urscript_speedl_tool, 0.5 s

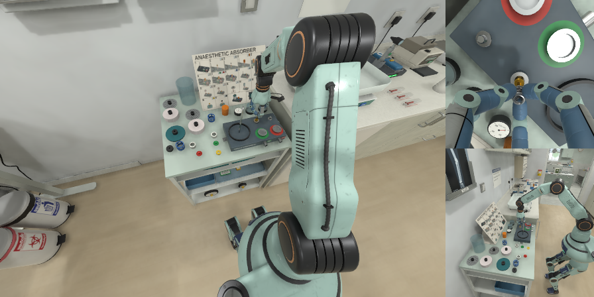R 189 572 563, 9 100 -3, -82 6 -57, 9, tips 0 -13 146, 10 6 146, -11 6 146. Base. Head -20 59. Camera 681, 0 86 52, 100 0 0

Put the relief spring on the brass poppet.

speedl(in_tool([-0.002, 0.001, 0.038, 0.01, 0.00, 0.00]), a=5)
rq_move(255)
set_thumb([0.000, 0.000, 0.000])
set_index([0.000, 0.000, 0.000])
set_middle([-0.003, -0.002, 0.003])
set_base([0.000, 0.000, 0.000])
set_head([0.00, 0.00])
